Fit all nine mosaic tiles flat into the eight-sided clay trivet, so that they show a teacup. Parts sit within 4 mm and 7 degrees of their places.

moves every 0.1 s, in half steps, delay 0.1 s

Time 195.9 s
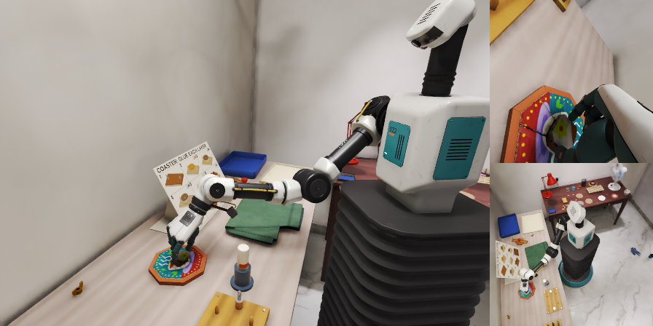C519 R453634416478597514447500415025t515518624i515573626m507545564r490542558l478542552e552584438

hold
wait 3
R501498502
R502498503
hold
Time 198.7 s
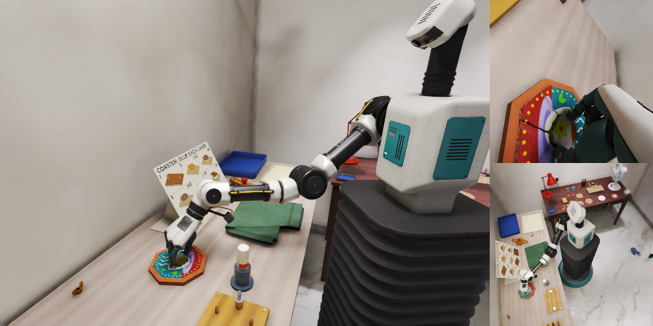C519 R450639418479597514446500416025t515518624i515573626m507545564r490542558l478542552e549582440

Rt501506499i500495499
Rt500502500i500498500
Rt500499500i500501500
Rt500497500i501503500
Rt500496500i500504500
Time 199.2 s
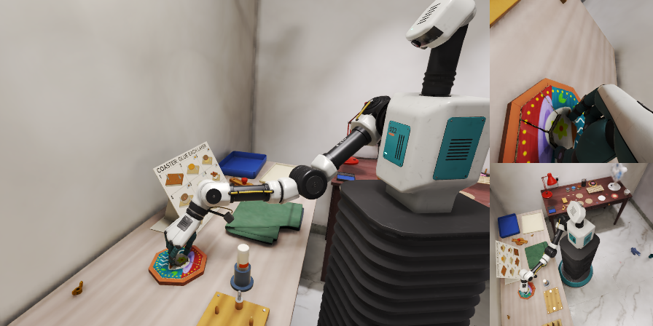C519 R450639418479597514446500416027t515518624i515574626m507545564r490542558l478542552e549582440

Ri500503500
Rt500499500
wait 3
R503494498
R503490498
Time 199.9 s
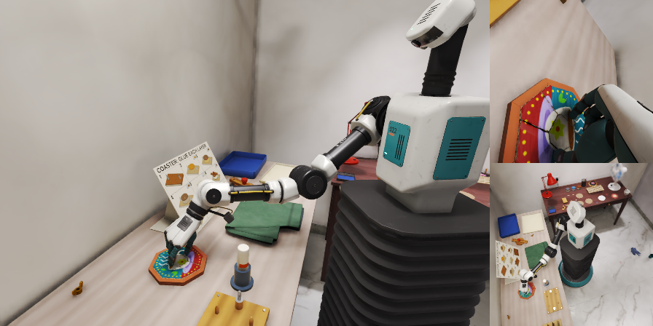C519 R450639418479597514446500416032t515514624i515578626m507545564r490542558l478542552e549582440

R502488499i500501500m500499503r500500502l500499502
Rm500499506r500499504l500498504
Rm500499507l500500503
Rm500500506l501499504
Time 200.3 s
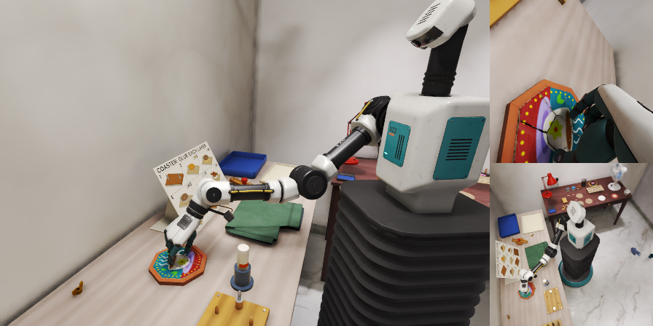C519 R450637418479597514446500416032t515514624i515578626m507544566r490542559l478541553e550582440

Rr500500502l501499503
Rr500500502l501499503
R504488499t500489500i500512500r500500502
R504476499t500479500i500519500m500500501r500500502
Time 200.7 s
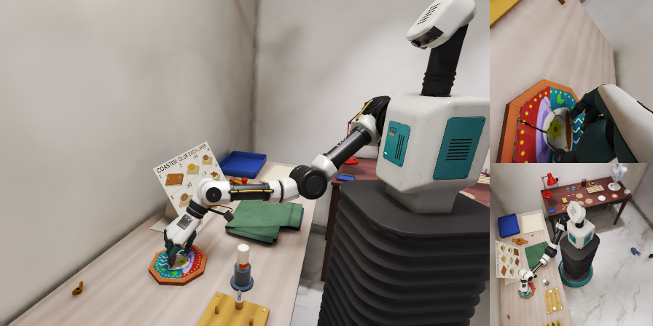C519 R450637418479597514446500416031t515514624i515579626m507544573r490541563l479539558e550582440

R504460499t500480500i500517500r500500502l500500501
R504440499i500511499
R508420501
R513404500
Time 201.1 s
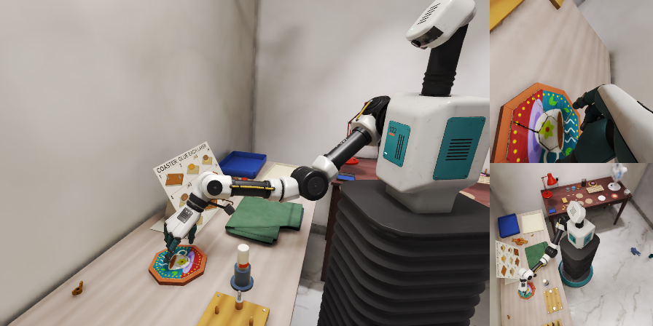C519 R451630418478597514446500416064t515493624i515599626m507544574r490541565l479539560e550582439

R517402502
R518410504
R518430504
R514452502500500500500
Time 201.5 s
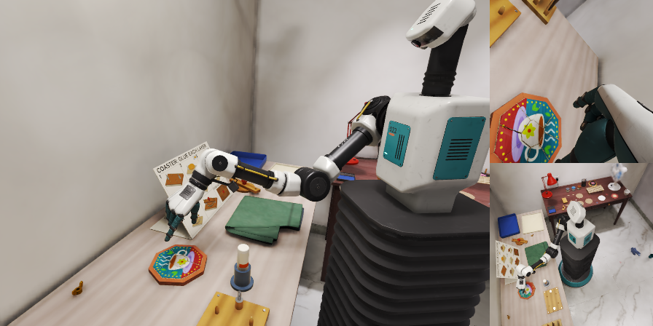C519 R453611419478597514446500416065t515492624i515601625m507544574r490541565l479539560e551582437

R510470500
R504484499
hold
R502496499
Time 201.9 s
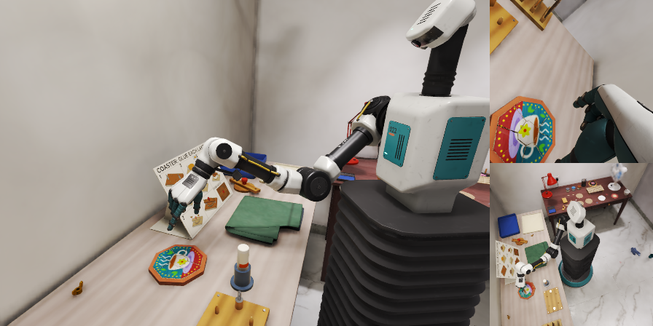C519 R455605419478597514446500416065t515492624i515601625m507544574r490541565l479539560e551581436

hold
hold
hold
hold
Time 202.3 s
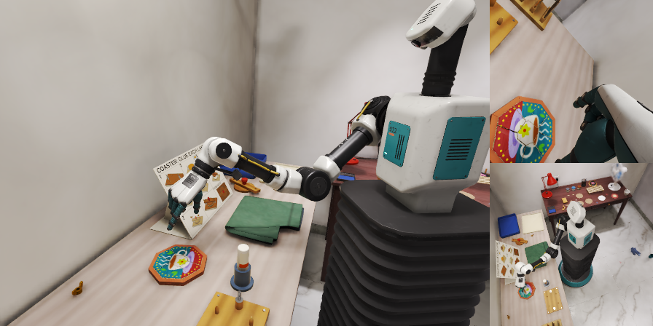C519 R455605419478597514446500416065t515492624i515601625m507544574r490541565l479539560e551581436

hold
hold
hold
hold
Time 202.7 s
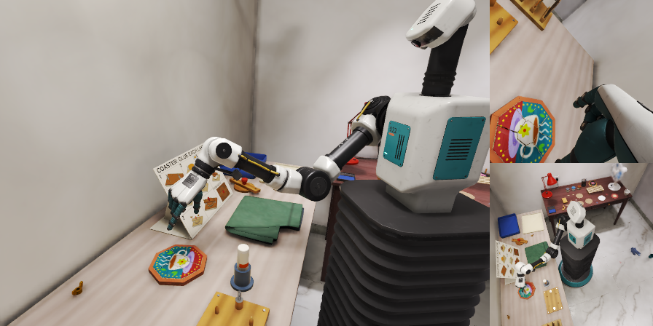C519 R455605419478597514446500416065t515492624i515601625m507544574r490541565l479539560e551581436

done
